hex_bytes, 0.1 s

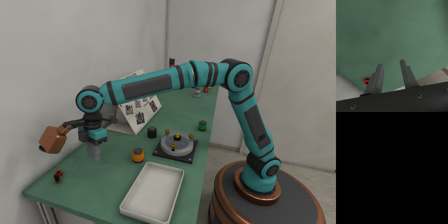R -268 454 553, -6 99 -13, 81 -3 -58, 34. Camera 537, 1 42 91, 100 -4 0

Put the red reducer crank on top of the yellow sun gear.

77377E8267CE7FE64DB14
